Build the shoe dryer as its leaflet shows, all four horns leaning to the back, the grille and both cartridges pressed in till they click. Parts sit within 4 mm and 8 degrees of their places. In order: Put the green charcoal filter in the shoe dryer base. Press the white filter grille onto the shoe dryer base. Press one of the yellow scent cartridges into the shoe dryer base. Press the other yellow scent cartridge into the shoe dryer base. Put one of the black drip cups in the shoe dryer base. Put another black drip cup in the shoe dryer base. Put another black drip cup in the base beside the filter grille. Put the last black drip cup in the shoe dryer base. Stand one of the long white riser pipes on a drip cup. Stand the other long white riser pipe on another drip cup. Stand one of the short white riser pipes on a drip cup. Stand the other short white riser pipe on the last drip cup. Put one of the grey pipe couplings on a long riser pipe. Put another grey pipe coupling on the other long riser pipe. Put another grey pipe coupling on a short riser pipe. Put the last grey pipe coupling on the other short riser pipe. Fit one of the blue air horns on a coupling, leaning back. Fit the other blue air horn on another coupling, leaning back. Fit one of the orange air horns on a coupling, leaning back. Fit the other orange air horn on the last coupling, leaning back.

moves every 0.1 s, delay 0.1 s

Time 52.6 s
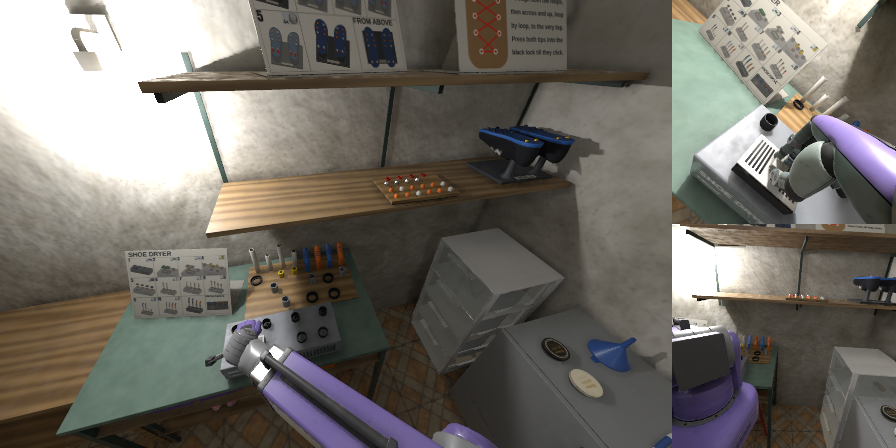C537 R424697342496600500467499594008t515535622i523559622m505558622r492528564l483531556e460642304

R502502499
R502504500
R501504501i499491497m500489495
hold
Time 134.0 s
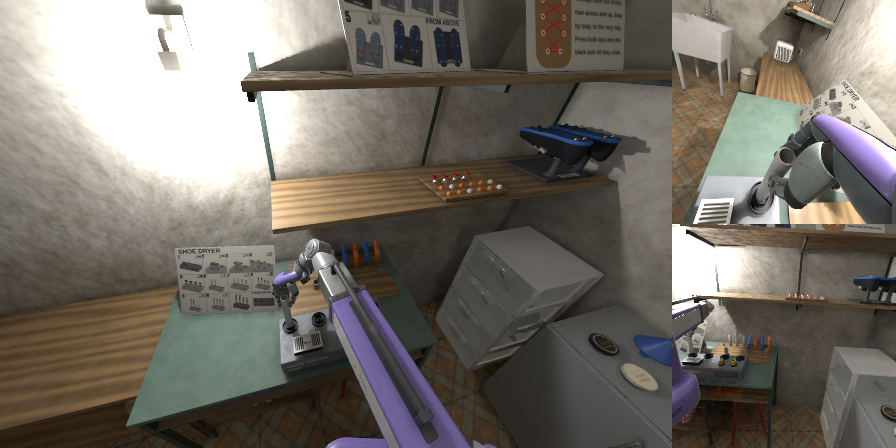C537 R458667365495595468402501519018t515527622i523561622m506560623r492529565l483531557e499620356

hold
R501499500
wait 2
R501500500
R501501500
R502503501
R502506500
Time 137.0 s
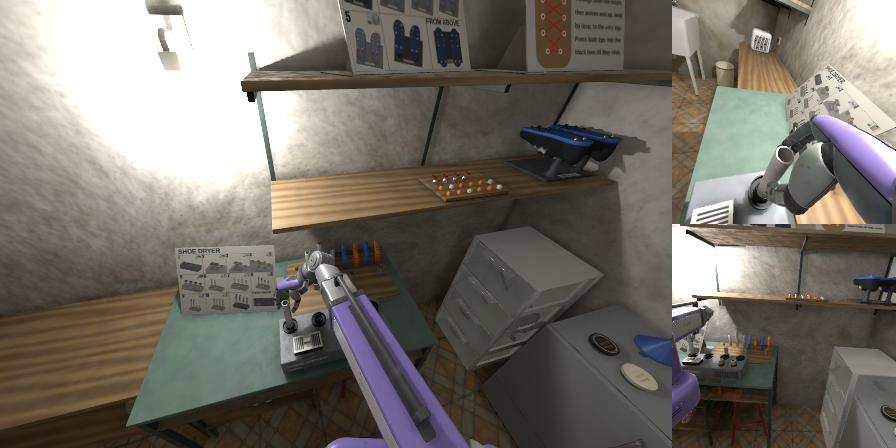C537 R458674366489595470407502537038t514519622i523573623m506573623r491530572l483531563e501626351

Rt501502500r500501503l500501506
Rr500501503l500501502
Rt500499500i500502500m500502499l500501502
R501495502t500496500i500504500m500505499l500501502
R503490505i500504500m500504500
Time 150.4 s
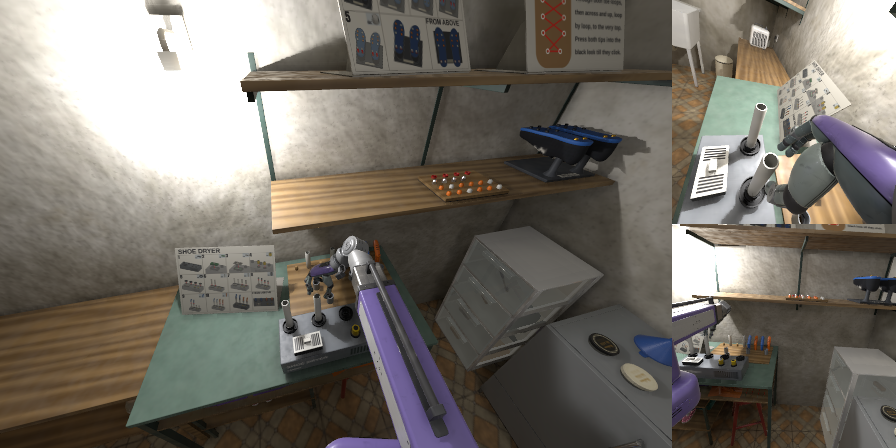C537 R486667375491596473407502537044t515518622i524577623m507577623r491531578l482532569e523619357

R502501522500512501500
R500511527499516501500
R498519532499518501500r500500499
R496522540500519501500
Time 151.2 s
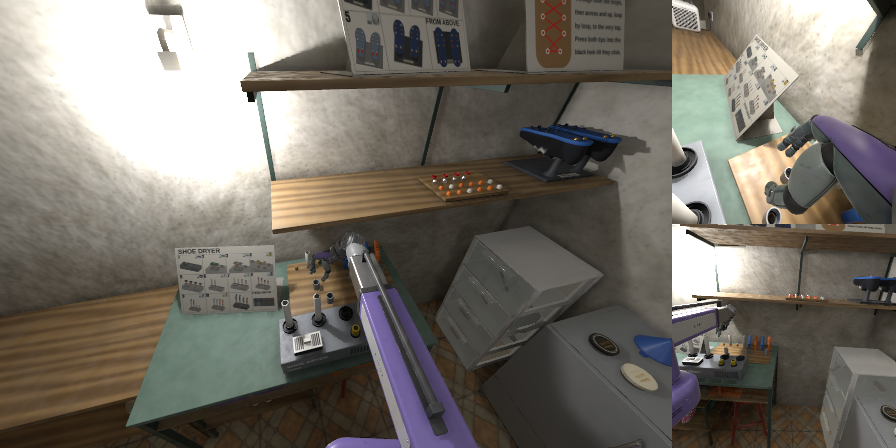C537 R484674404479595477430501571045t515518622i524578623m507577623r491531579l482532570e521626373

R490513553501513501500
R490513553501512501500
R489513553501512501500
R489514553501512501500
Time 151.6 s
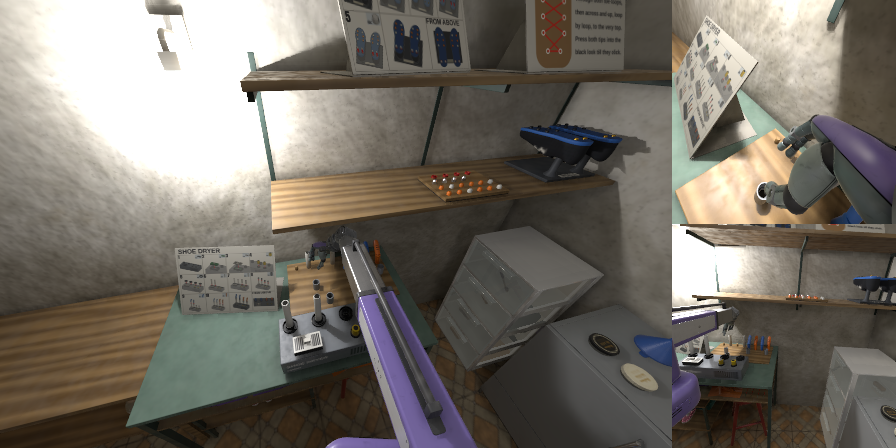C537 R476678427474595480443501582045t515518622i524578623m507577623r491531579l482532570e513630392

R488515551501512501500
R487518548501512501500
R486522541501511501500
R487523531501509501500
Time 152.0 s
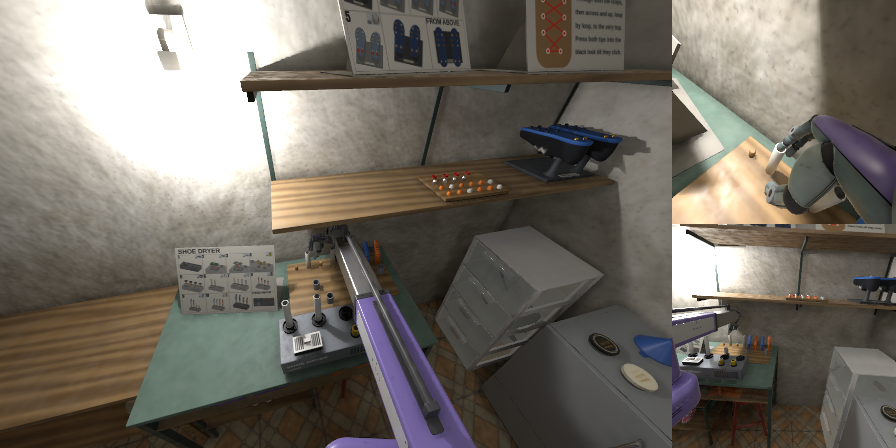C537 R471684447470594484455501590045t515518622i524578623m507577623r491531579l482532570e506636409

R490520520501506500500
R493514510501504500500
R497506503
hold
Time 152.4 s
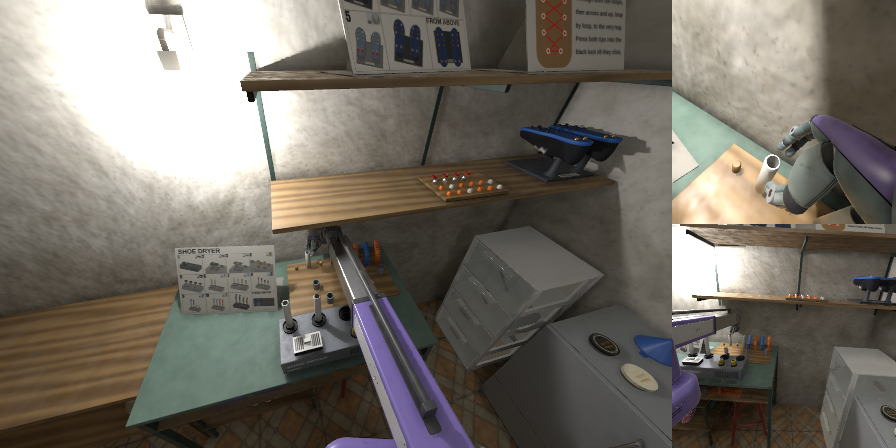C537 R466694459468594488466501594045t515518622i524578623m507577623r491531579l482532570e501644416

hold
R498505499t500501500i500499500
R496511498t500504500i500496500m500496500
R495514498t500505500i500495500
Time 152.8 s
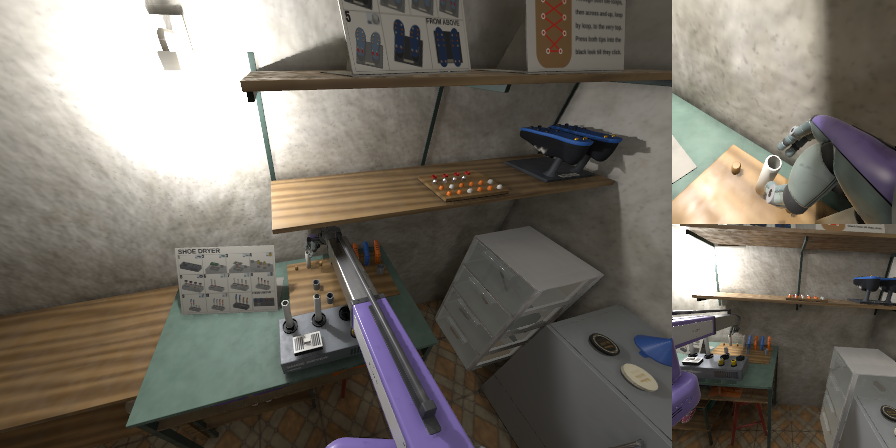C537 R465695459468594489467500594045t515518622i524578623m507577623r491531579l482532570e500645416

R496513497t500505500m500496500
R498507498t500504500i500496500m500496500
R500502499501500501500t500504500i500496500m500496500
Rt500504500i500496500m500496500
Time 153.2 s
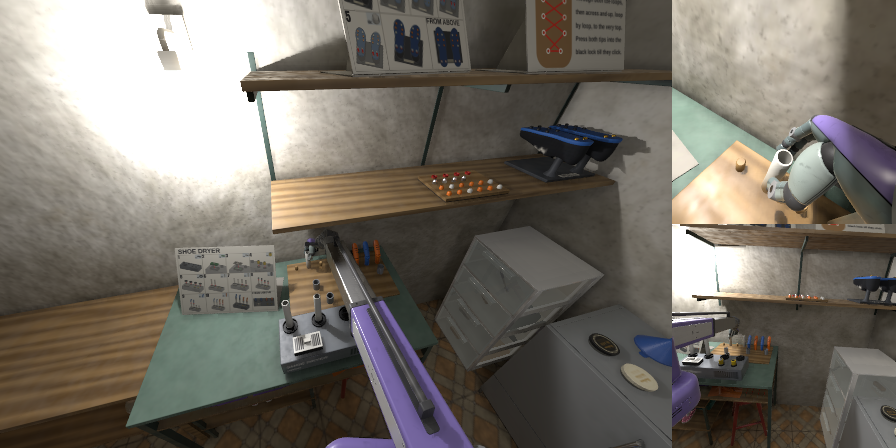C537 R463701459468594489467500594034t515523622i524572623m507573623r491531579l482532570e498650415

Rt500504500i500496500m500496500
Rt500505500i500496500m500496500
Rt500505500i500496500m500496500
Rt500505500i500496500m500496500
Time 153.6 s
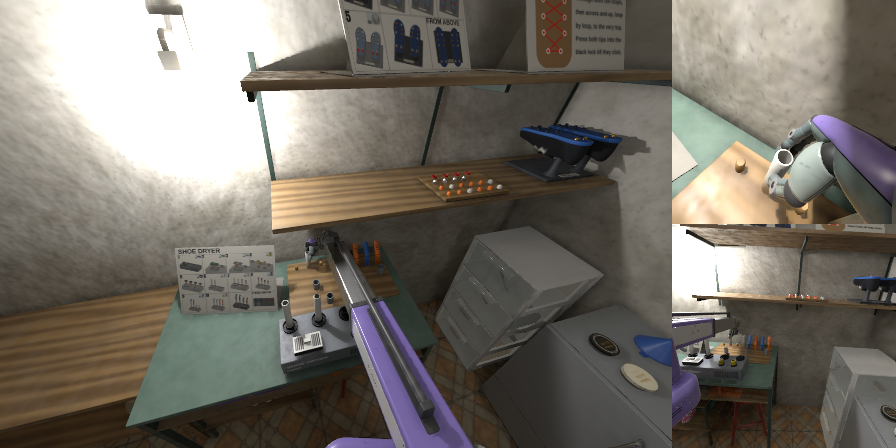C537 R463701459467594489467499594024t515528622i524567623m507567623r491531579l482532570e499650415

Rt500502500i500496500m500496500
Rt500502499i499500500m499500500
Rt500507497i499498499m500499499r500500498l500500499
R501497499t501513496i499496499m500497499r500499496l501499497
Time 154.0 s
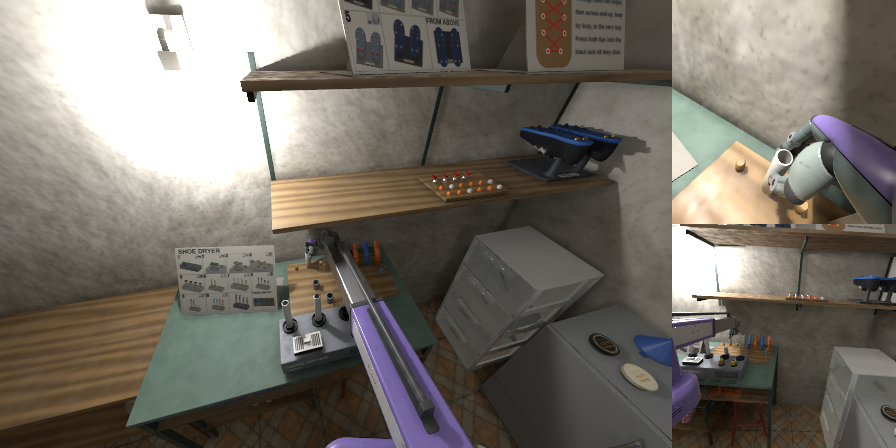C537 R463701459467594489467499594020t515529623i524565623m507564623r491531579l482532570e499650415

R501494499t501513496i499494499m500495498l502499496
R501491499m499494498r500499496l502499496
R501487499i499493499r500499496l502499496
R501484499m500494498r500499496l501499496
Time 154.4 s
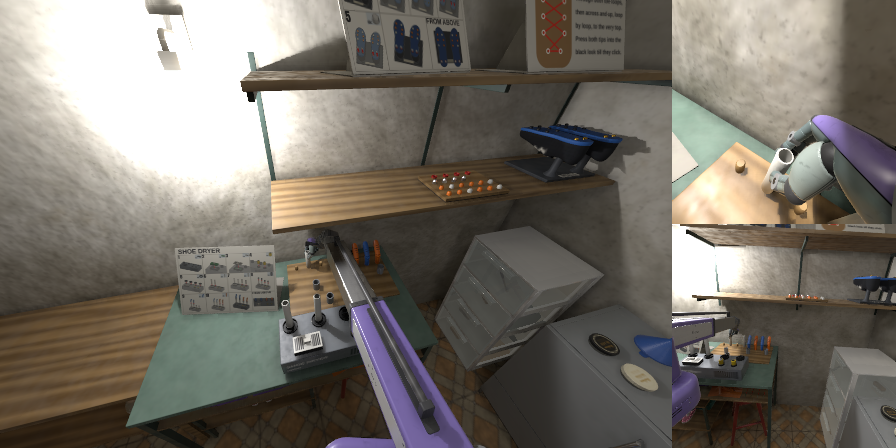C537 R463699459467594489467499594018t515532622i523565623m506565623r491530575l483531566e499649415

R501483499r500499496l501499496
R500486499r500499496
Rr500499496l500500498
Rr500499496l500501498
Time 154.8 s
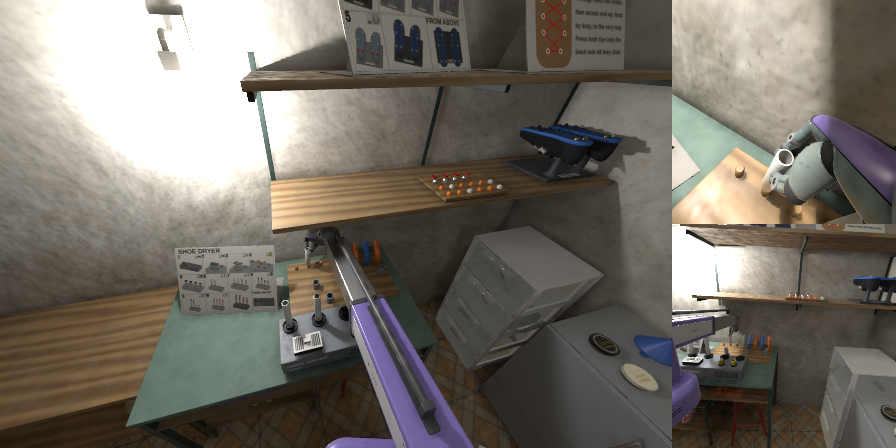C537 R463694459467594489467499594018t515531622i524564623m506564622r492529572l484530562e499644415

hold
Rr500499496l500501499
R504496495500499500500r500500496l500501498
R510493485500497499500
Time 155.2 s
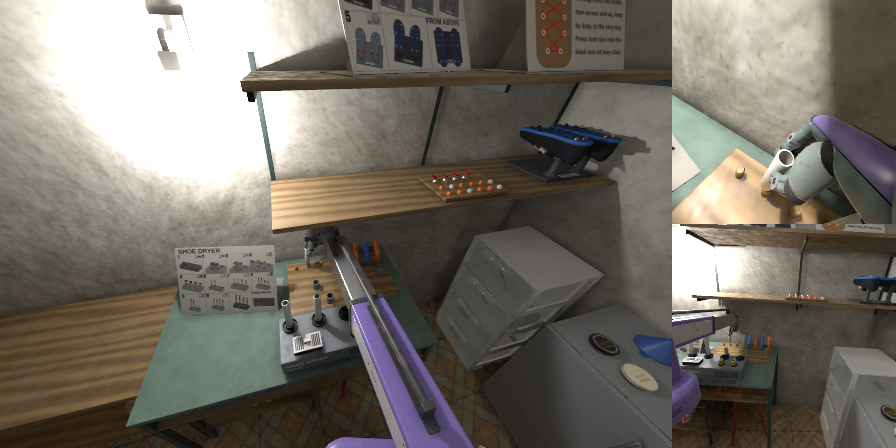C537 R463693459467594489467499594018t515531622i524564623m506564622r492528568l484530559e499644415

R516488473500495499500
R522484461500493499500r500501497
R526482454500491499500
R529482450500491499500
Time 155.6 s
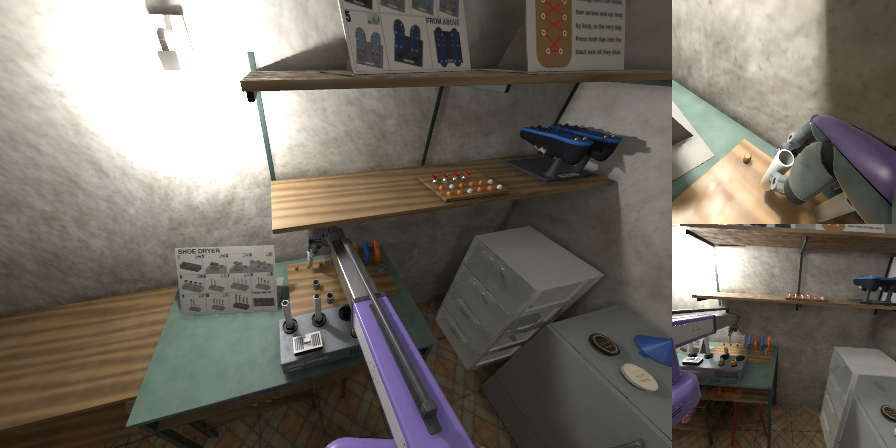C537 R469689449469594487461500592018t515531622i524564623m506564622r492528565l483531557e504640407

R530483450499491499500
R529484450499490499500
R529484450499490499500
R530484450499490499500
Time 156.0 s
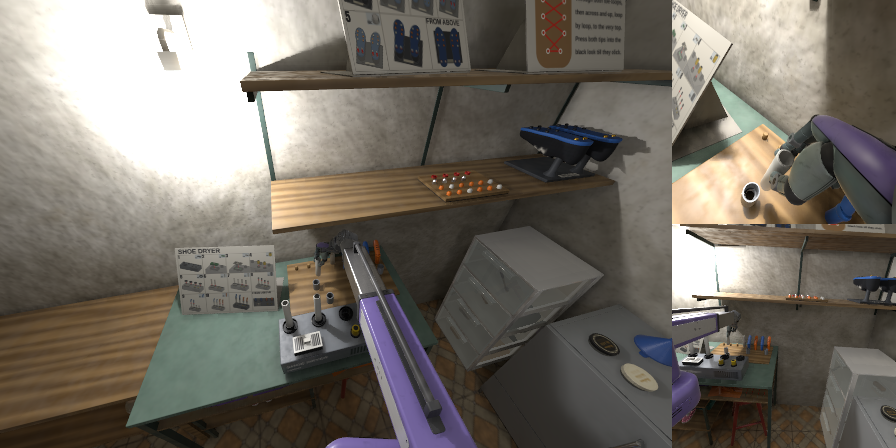C537 R480683429473595484449500586018t515531622i524564623m506564622r492529564l483531556e516634390

R530484449499490499500
R529485449499489499500
R529486449499489499500
R530488449499489499500
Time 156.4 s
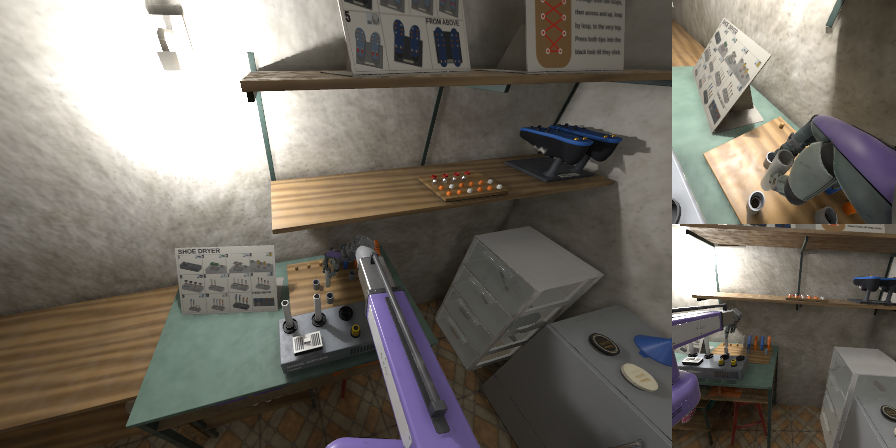C537 R492677408477595481438501578018t515531622i524564623m506564622r492529564l483531556e527628373

R530492450499490499500
R528497453499491499500
R524500460499492499500
R517503471499494499500
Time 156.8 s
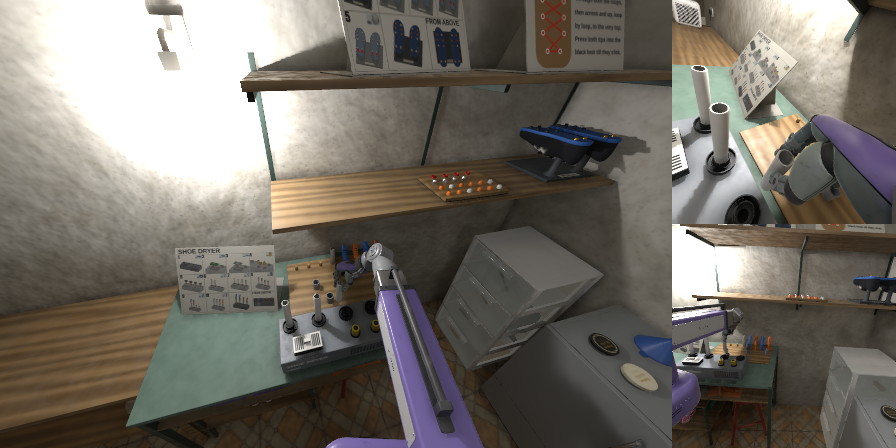C537 R508675386481596478428501570018t515531622i524564623m506564622r492529564l483531556e541627355

R511504482499496500500
R505502492499498500500
hold
hold
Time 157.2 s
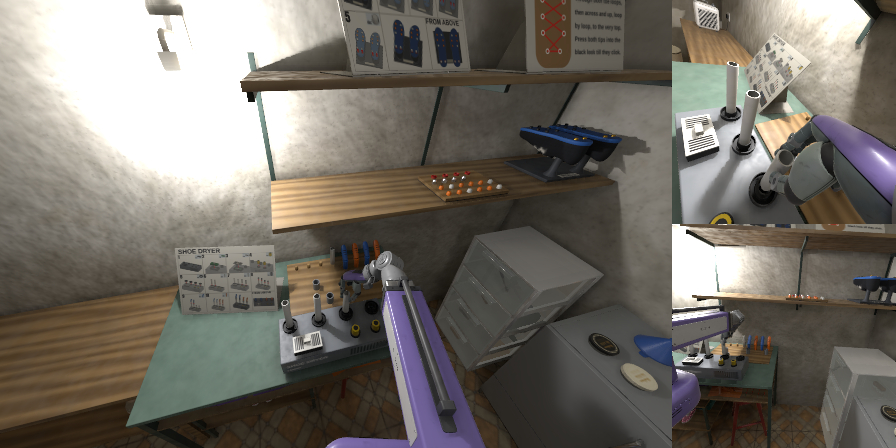C537 R512677377482596476424502565018t515531622i524564623m506564622r492529564l483531556e545628348

hold
R501502499500500499500
R501506499
R501507499500500499500
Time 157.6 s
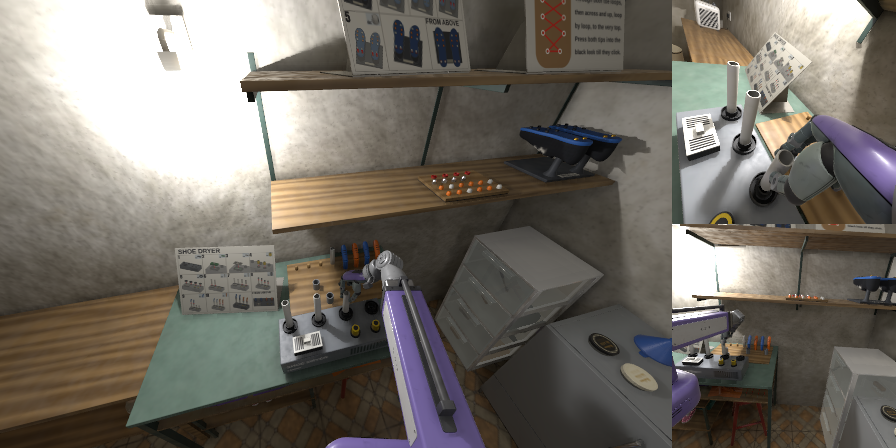C537 R512677377483596476424503565018t515531622i524564623m506564622r492529564l483531556e544628349

R501507500
R501507500500497500500
R500508500500493500500
R500508500500489500500
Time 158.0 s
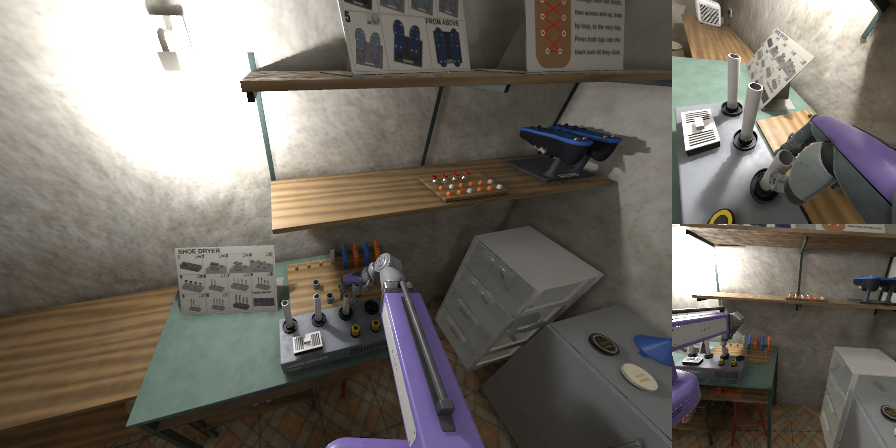C537 R512680377484596476423504564018t515531622i524564623m506564622r492529564l483531556e544630349

R500506500500487500500
R501504500500490500500
R501502499500494500500
R501501499
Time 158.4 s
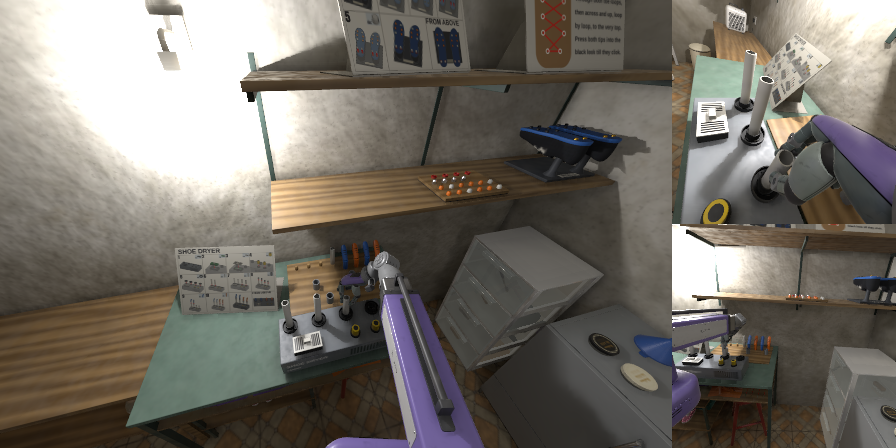C537 R512683377488596473414504551018t515531622i524564623m506564622r492529564l483531556e544633354

hold
hold
hold
Rt500506498i500497499m500498499r500500499
R501500499t501500500i500501500m500499500r500500501
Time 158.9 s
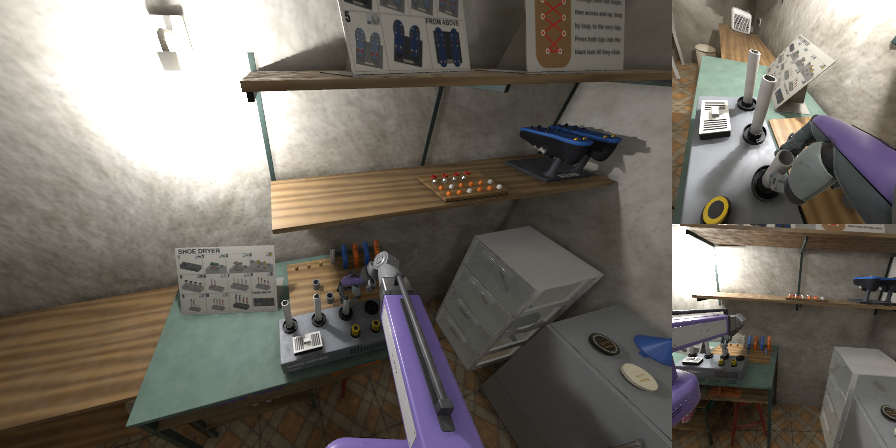C537 R512684377489596473413504549018t515531622i524564623m506564622r492529564l483531556e544633355

Rt500499500m500501500r499500500
Rr500500499
Rt500499500i500501500m500501500r500500499
Ri500502500m500501500
Rt500495500i500505500m500505500r500500501l500500501
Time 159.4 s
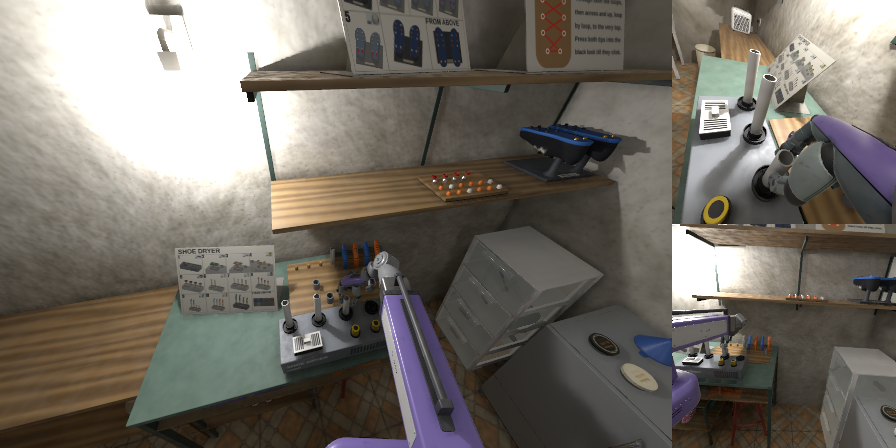C537 R512684377489596473413504549021t515529622i524566623m506566623r492529565l483531556e544633355

Rt500493500i500508500m500509500r500500503l500500502
Ri500506500m500507500r499502509l500500509
Rm500503500l499501511
Rr499501506l500500506
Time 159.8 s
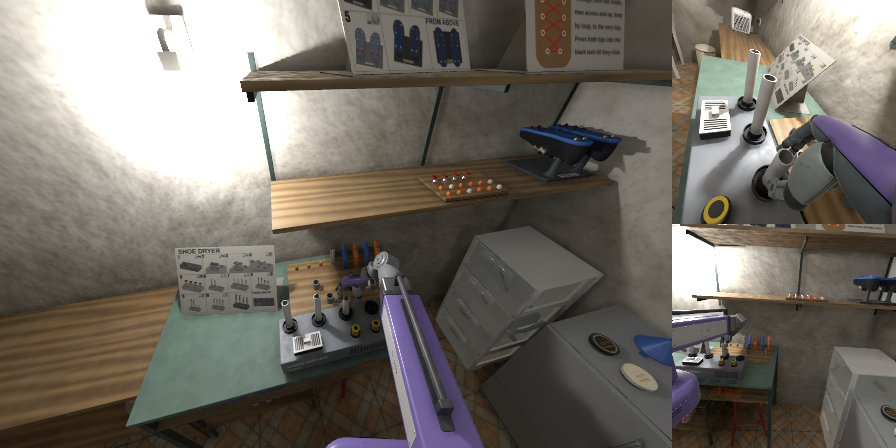C537 R512684377489596473413504549036t515523622i524573623m506574623r492530571l483531562e544633355

R501497501t500498500i500501500m500501500r500501504l500500502
R502492504t500495500i500504500m500504500r500501503l500501502
R504486507r500501503
R505481511l500501505
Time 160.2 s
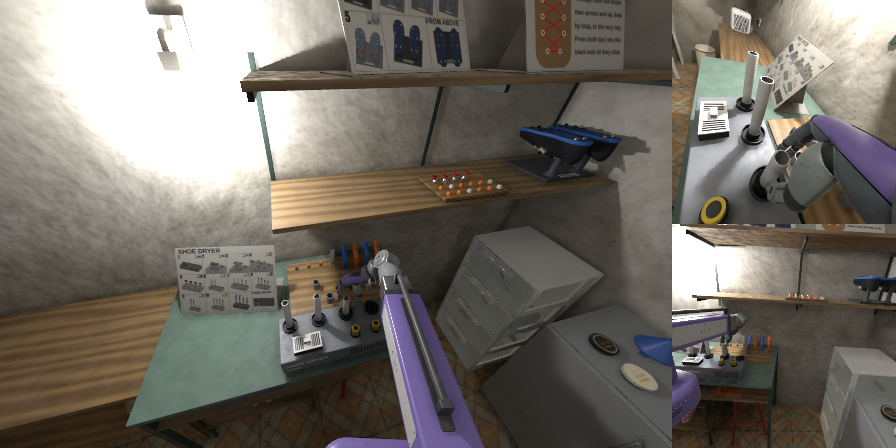C537 R513683378489596473413504549039t515521622i524575623m507575623r491531576l482531566e544632356

R504479516501501500500
R502482523502502499500
R498489531503503499500
R494496541505505499500
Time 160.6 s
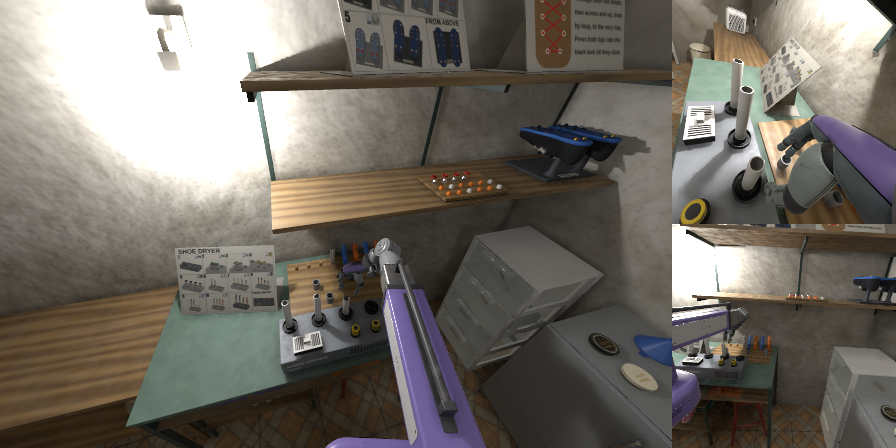C537 R514675387489596475414504551045t515518622i524577623m507578623r491532579l482532570e545626362

R490503547505507498500
R489508550505507498500
R487510552505507498500
R487510552506508497500
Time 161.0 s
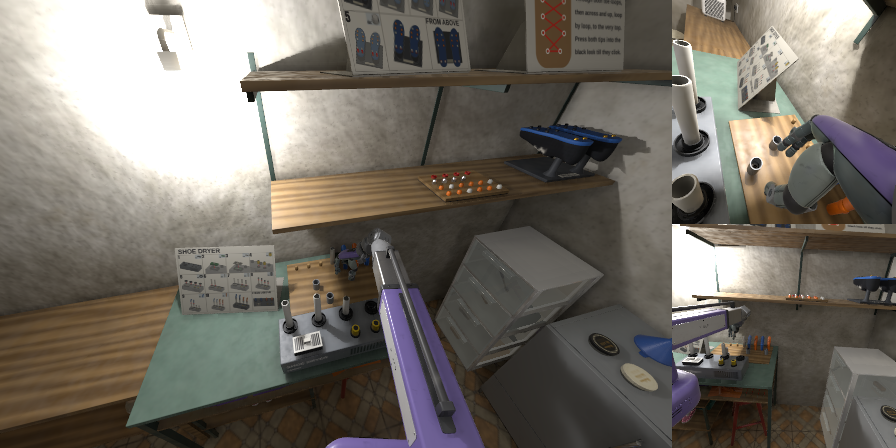C537 R511676404490598481418503557045t515518622i524577623m507578623r491532579l482532570e541626375

R487510552506508497500
R487510551506508497500
R487510551505508497500
R487511551505508497500
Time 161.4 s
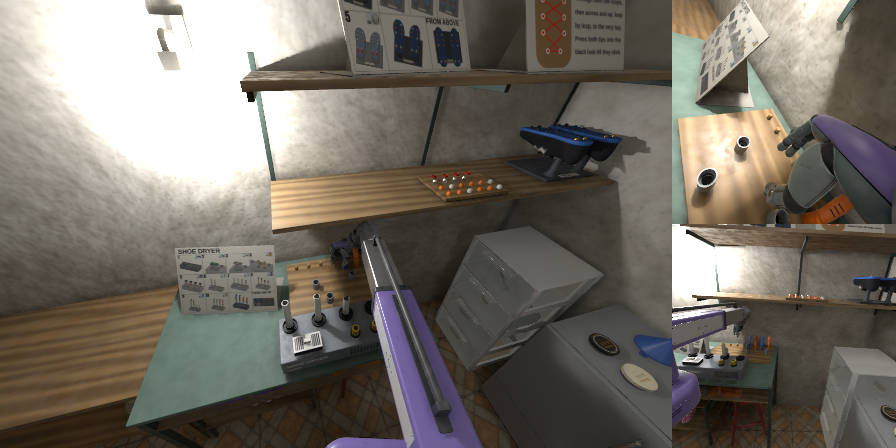C537 R501679428493599488424502565045t515518622i524577623m507578623r491532579l482532570e531627394

R487513552506507497500
R489515551506507497500
R491517548505508497500
R493520542505507497500
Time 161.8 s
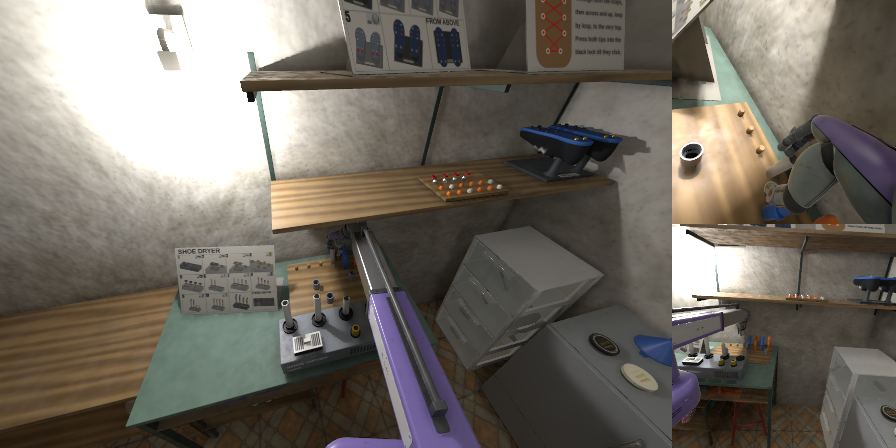C537 R496685453497600495433501574045t515518622i524577623m507578623r491532579l482532570e523632410

R495520533504506498500
R499517522503504498500
R501512512503503499500
R501506504
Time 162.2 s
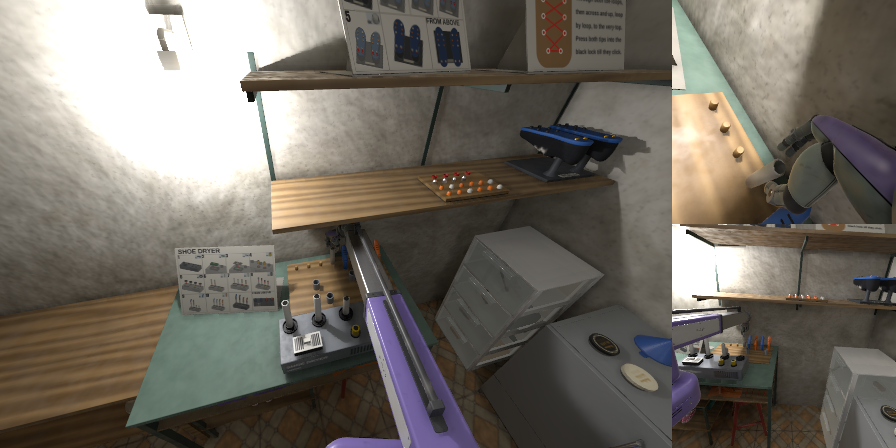C537 R494693465500600499438501579045t515518622i524577623m507578623r491532579l482532570e518639421

hold
R501499499500500500500
R501499499
hold
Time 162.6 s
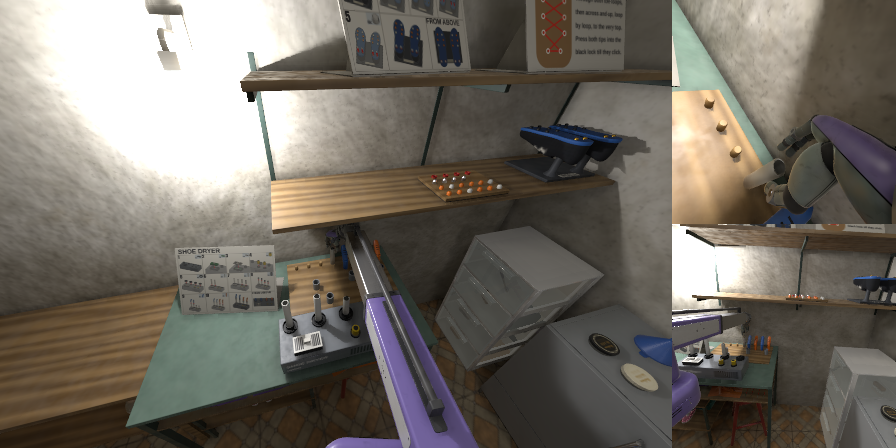C537 R494694466500600500439500579045t515518622i524577623m507578623r491532579l482532570e518641421

R501501498t500505500i500496500m500497500
R501507498t500506500i500494500m500495500
R502512498t500506500i500494500
R502514499t500505500i500493500m500495500
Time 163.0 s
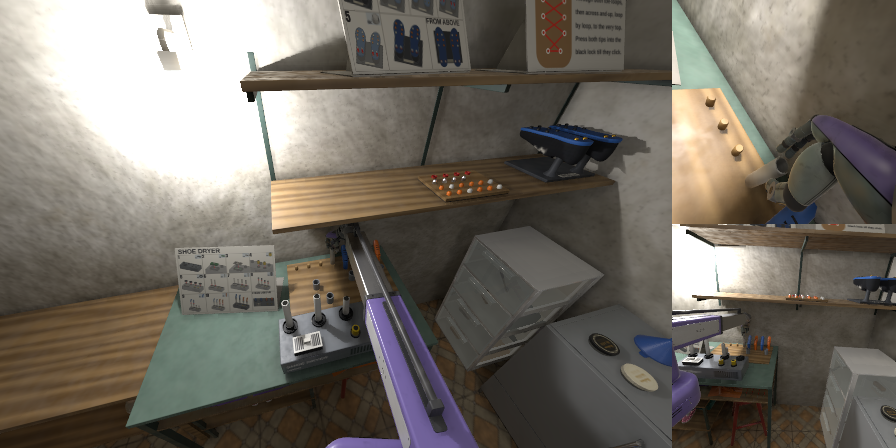C537 R494696466500600500439500579039t515521622i524574623m506575623r491532579l482532570e518642421

R501510499t500504500i500493500m500495500
R501505499t500504500i500493500
R501501499t500505499i500493499m500495500
Rt500505500i500493499m500495500
